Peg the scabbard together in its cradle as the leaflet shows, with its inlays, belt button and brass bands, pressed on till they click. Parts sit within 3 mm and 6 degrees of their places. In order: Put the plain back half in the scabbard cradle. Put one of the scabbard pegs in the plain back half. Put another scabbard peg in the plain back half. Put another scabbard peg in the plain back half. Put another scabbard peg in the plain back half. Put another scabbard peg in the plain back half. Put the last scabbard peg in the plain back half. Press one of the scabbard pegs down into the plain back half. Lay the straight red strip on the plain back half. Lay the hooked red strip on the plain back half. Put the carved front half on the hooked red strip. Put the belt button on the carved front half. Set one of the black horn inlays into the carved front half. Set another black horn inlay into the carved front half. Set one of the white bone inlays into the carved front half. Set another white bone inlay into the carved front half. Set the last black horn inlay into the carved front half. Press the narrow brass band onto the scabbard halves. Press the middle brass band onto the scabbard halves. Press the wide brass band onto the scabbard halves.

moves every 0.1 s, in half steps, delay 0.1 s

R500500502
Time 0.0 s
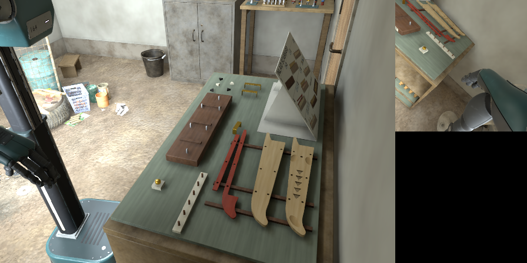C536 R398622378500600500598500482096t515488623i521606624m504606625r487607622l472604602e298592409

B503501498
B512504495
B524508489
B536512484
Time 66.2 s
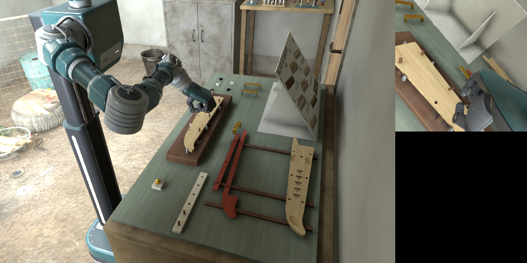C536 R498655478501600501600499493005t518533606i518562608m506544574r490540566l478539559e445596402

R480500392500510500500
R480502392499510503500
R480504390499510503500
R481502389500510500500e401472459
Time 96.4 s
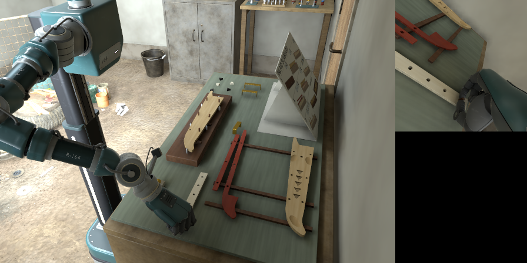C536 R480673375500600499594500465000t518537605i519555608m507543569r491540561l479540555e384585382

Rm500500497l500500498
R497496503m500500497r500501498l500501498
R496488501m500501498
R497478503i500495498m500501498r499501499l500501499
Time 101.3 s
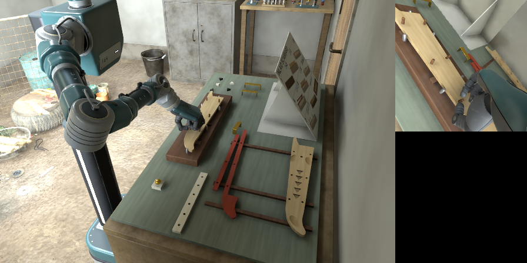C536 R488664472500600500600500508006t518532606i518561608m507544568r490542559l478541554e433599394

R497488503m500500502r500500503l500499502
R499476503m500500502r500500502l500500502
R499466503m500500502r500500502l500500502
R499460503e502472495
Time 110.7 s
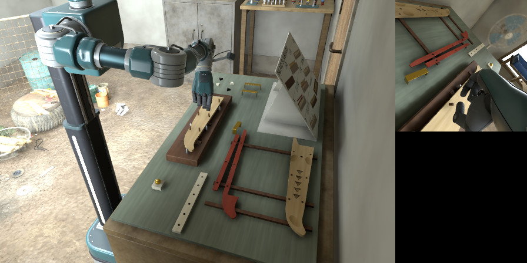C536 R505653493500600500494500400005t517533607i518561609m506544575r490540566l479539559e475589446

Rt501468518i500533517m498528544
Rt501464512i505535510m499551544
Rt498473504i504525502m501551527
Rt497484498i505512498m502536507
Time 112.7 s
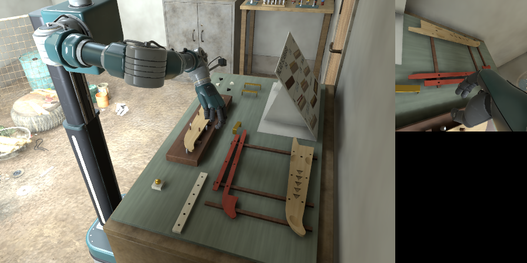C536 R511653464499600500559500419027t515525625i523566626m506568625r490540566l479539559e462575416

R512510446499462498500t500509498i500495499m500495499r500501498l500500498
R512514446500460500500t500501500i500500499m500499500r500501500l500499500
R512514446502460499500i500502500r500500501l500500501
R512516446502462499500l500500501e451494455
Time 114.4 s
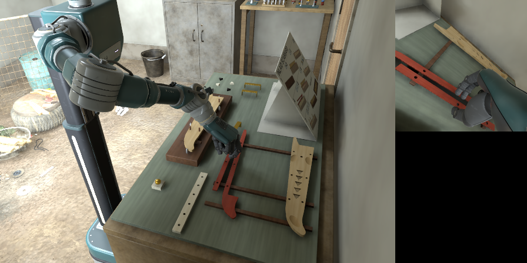C536 R518665440500600500594500465022t515528625i524566625m506565625r490540566l479539560e443577397

R503524501
R500512504
R497506503
Rm500502501
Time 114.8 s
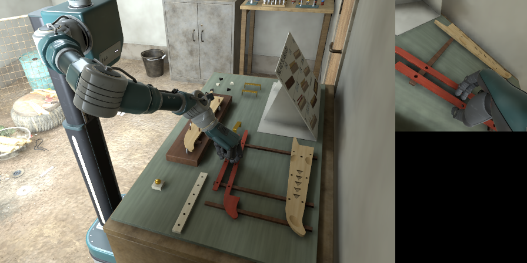C536 R519669439501600500593499464021t515528625i523565625m506564624r490540566l479539560e443580398

Rt500504500i500499501m500499501
Rt500506500i500497501m500497501
Ri500496500m500497501
Rt500505500i500494500m500496501
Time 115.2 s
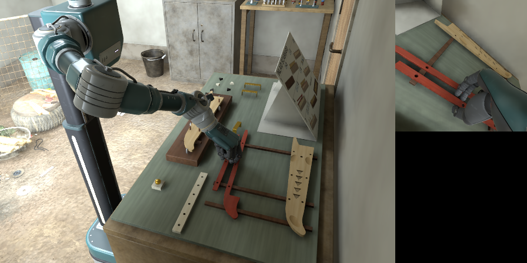C536 R519669439501600500593499464013t515532625i523562626m506560625r490540566l479539560e443580398

R497502503t500500499i500494500m500501501
Ri500494500m500501500
Rt500505499i500498499m500498499
Rt501511498i500498499m500496499r500500498l500500498
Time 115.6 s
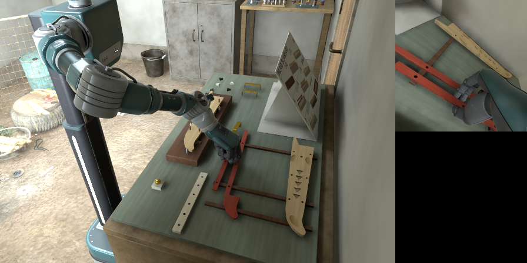C536 R519669439501600500593499464013t515531624i524558626m506560625r490540566l479539560e443580398

Rt501513497i499498498r500500497l501500497
Ri499496498m500496498
Rt501510497r500500497l501501497
Rr500500497
Rl500500498
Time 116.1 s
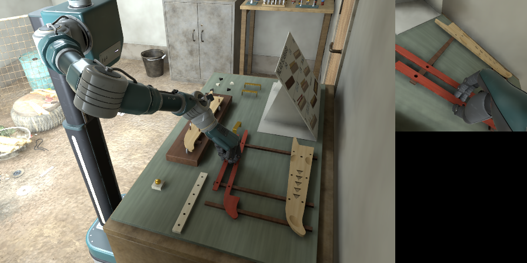C536 R518669439501600500593499464011t515533624i524559625m507559625r490540562l479540556e443580398

R499498503r500500497l500500498
R499486503e503486501
R498470507r500500497l500501498
R494448528
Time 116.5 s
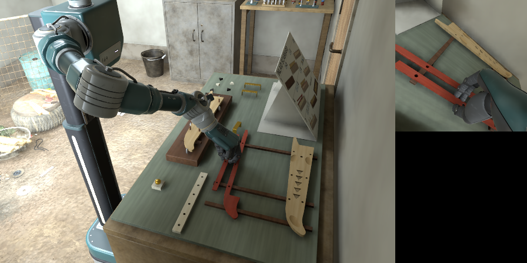C536 R519667440501600500593499464011t515534624i524559625m507559625r491540559l479540553e443577398

R487434550
R482436577r499501499l500501499e525466520
R479450598499502503500e544474537
R477468609e555486548
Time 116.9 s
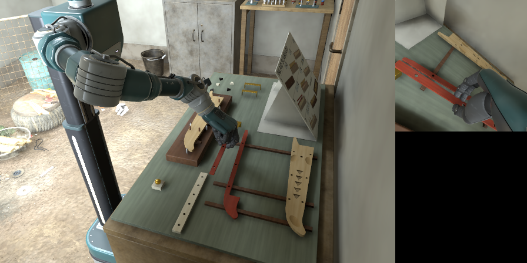C536 R515655454501600500593499464011t515534624i524559625m507559625r490541557l478541552e448571402

R476478612500502500500r500501499l500501499e557496555
R474486612
R472492613500502500500
R473500615r500502499e561514577
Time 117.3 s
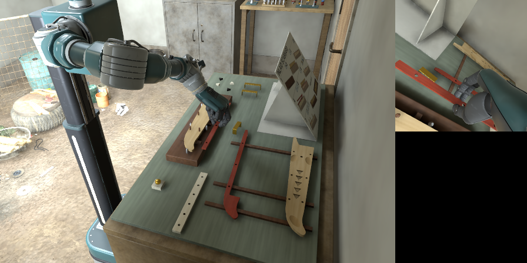C536 R511652474501600500593499463011t515534624i524559625m507559625r490541556l478542551e460572414

R474504611e557516583
R479510591500502500500e546520575
R484512566e533522554
R492508535e514512527
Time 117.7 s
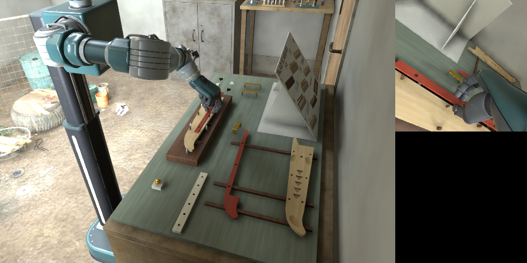C536 R506653495500600500592500461011t515534624i524559625m507559625r490543556l478542551e470575429

hold
R498502501
hold
R499502503
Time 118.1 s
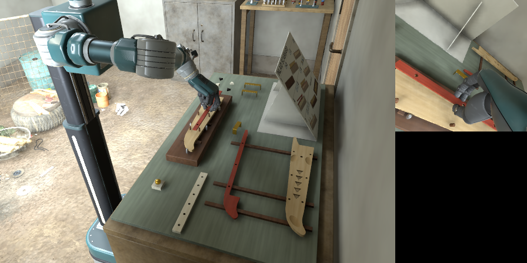C536 R506654497501600500592500461011t515534624i524559625m507559625r490543556l478542551e470576430

R503508503498500501500
R509514501496502501500
R508516499
R504516500
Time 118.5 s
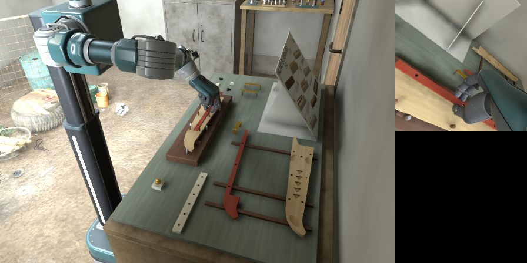C536 R507656497500600499592500461011t515534624i524559625m507559625r490543556l478542551e471577431

R502510499
R500506500
hold
hold
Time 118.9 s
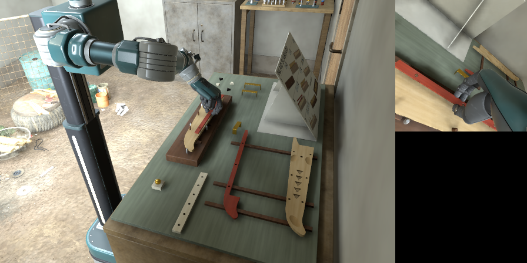C536 R507658496500600499592500461011t515534624i524559625m507559625r490543556l478542551e471578431

hold
R497504503
R498508505t501507498i499496499m499497499
R498508505t500502500i500499500m500499500
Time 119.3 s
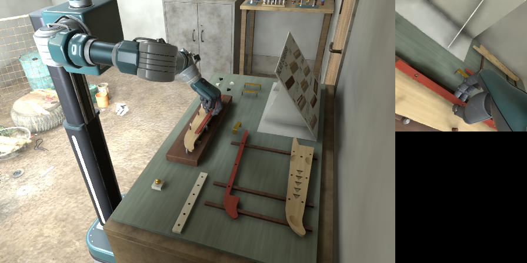C536 R507659496500600499592500461011t515534624i524559625m507559625r490543556l478542551e471579432

Rt500499500i500501500m500501500
Rt500499500i500501500
Rt500498500i500502500m500502500
Rt500497500i500502500m500502500
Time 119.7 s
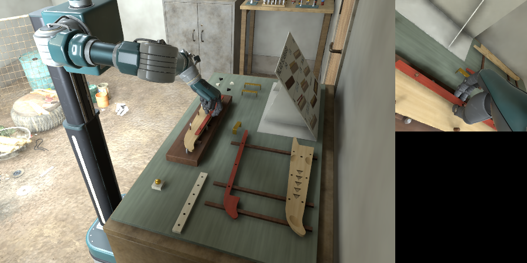C536 R507659496500600499592500460014t515533624i524561626m507561625r490543556l478542551e471579432

Rt500495500i500503500m500503500
Rt500495500
Rt500495500
hold
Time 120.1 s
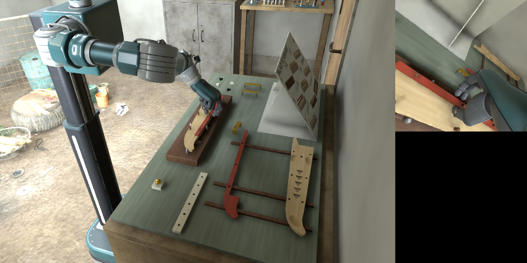C536 R507659496500600499592500460020t515529624i524564626m507564625r490543556l478542551e471579432

R499498503
R499486503
R499472498i500502500m500502500r500499502l500499501
R501460485r500498504l500499502e490466480
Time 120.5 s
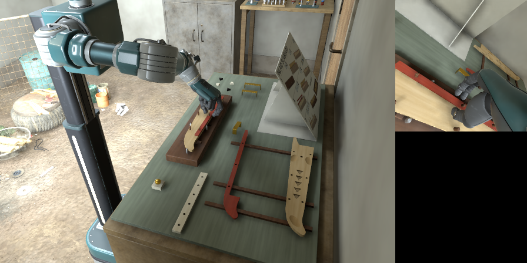C536 R507657496500600499592500461023t515527624i524564626m507564625r490543556l478542551e471578431

R504458466t500501500r500499503l501498505
R511466438500498500500r500499506l500499503
R513480411l501498505
R516490396500496500500e440482416
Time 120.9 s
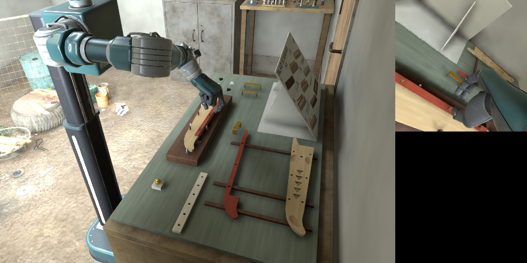C536 R509650484500600499592500461024t515527624i524566626m507566626r490541562l478540556e464572420

R515500394r500500502e439486423
R517506397500496500500r500500502l500500502e436492428
R517510399e440498439
R517516397500496500500e437502442
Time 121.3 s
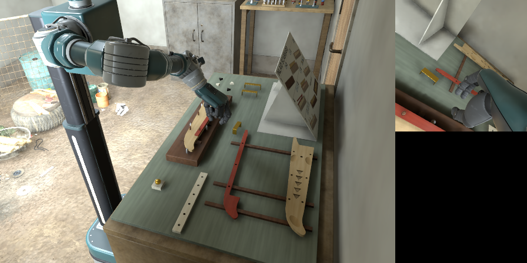C536 R513650465500600499593500464024t515527624i524566626m507566626r490541565l479539559e452570405

R517516397r500499501e440504450
R517520397500498500500e442510456
R517522399500498500500e450510463
R515528400500496500500e454514468
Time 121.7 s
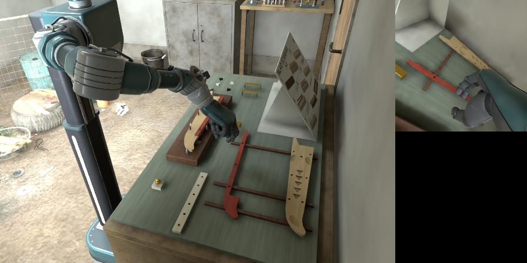C536 R517655440499600500594501466024t515527624i524566626m507566626r490540566l479539559e440571396

R514532407e460512474
R511534427499498498500e475516484
R507530452e486514490
R502518478
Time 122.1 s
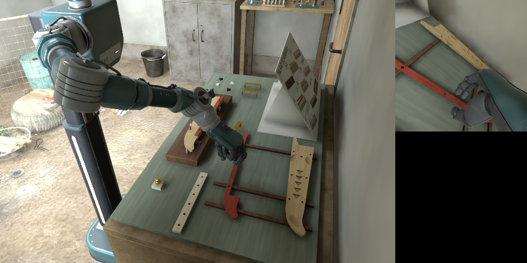C536 R520661425500600500595500468024t515527624i524566626m507566626r490540566l479539559e435574392

R500508496500500500500
hold
hold
hold
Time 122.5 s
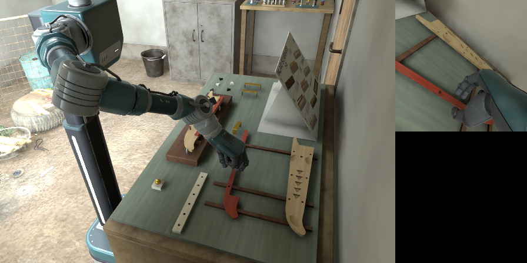C536 R520663423500600500595500468024t515527624i524566626m507566626r490540566l479539559e435574392

hold
hold
R497496503
hold
R499498503
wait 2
R505516502
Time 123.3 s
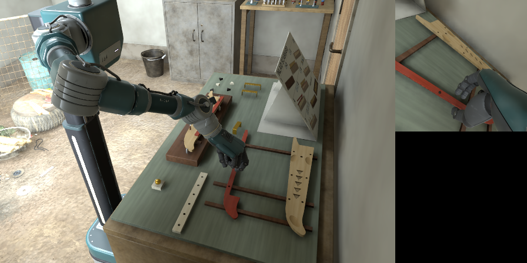C536 R520663423500600500595500468024t515527624i524566626m507566626r490540566l479539559e435574392

R511530500
R508534499
R503524501
R499512503501500497500
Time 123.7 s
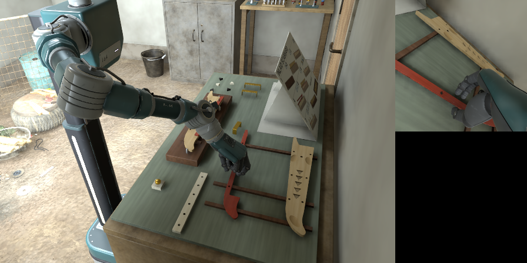C536 R522669423499600500595501468024t515527624i524566626m507566626r490540566l479539559e437578393

R497504503
hold
Rt500502500i500496500m500497500
Rt500504500i500494500m500494500
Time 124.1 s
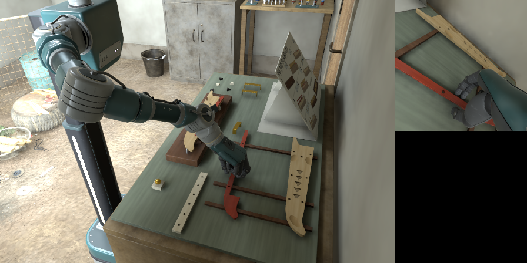C536 R521669423500600500595500468024t515527624i524566626m507566626r490540566l479539559e437579393

Rt500504500i500493500
R499498503t500504500i500493499m500494499
Rt500504500i500493499m500494499
Rt500499500i500498500m500495500
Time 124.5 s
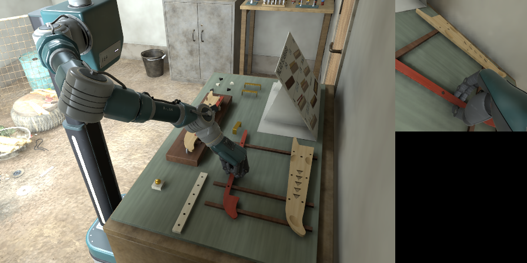C536 R522669423500600500595500468013t515531624i524559626m507559625r490540566l479539559e437579393

Rt500502500m499500500
Rt501508498i499497499m499499499r500501498l500500499
Rt501511497i499496498m500498498r500500497l501500497
Rm500497498r500500497
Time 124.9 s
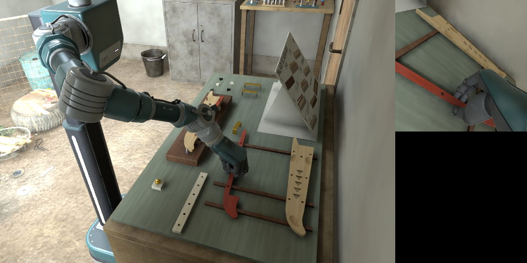C536 R522669423500600500595500468011t515532624i524558626m506559625r490540564l479539557e437579393

Rt500510497i499494498m500495498r500500497l501501497
Rr500500497l501500498
Rr500500497l500500498
R499496503t501509498r500500497l500500498
